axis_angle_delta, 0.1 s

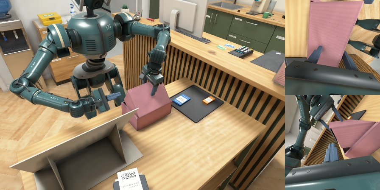R 470 -89 161, 0 100 -7, 74 -4 -67, 0. L 522 62 169, -22 -2 -98, -98 -2 22, 65. Base. Camera 1109 -414 728, -63 47 -62, 58 81 2

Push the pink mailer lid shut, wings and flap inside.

right position: -0.5 -0.3 0.2; rotation: -1.00 -0.01 0.00 9.7
left position: -0.1 0.0 -0.7; rotation: -0.01 -1.00 0.00 5.1; gripper: 6.1
base: 0.0 0.0 0.0
